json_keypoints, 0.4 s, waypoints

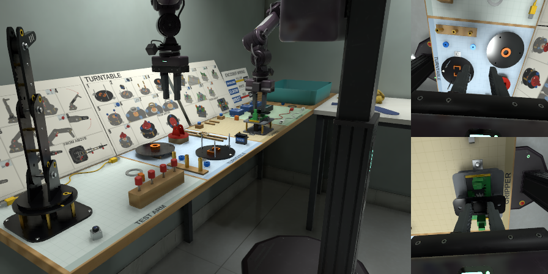R 282 -117 99, 0 -1 -100, -100 -1 0, 26. L 383 333 214, -1 0 -100, 100 0 -1, 34. Base. Camera -246 1094 387, 53 -79 -30, -84 -55 -1
{"right": {"points": [281.8, -115.8, 219.0, 305.2, -116.4, 99.0, 259.1, -116.7, 98.9]}, "left": {"points": [383.3, 333.3, 334.3, 409.5, 333.2, 214.1, 355.6, 333.3, 214.4]}, "base": [0.0, 0.0, 0.000]}

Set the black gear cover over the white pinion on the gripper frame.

{"right": {"points": [280.9, -116.3, 204.5, 292.0, -116.8, 84.6, 271.0, -116.9, 84.5]}, "left": {"points": [383.2, 333.1, 334.3, 409.5, 333.1, 214.2, 355.5, 333.2, 214.5]}, "base": [-0.1, -0.1, 0.000]}
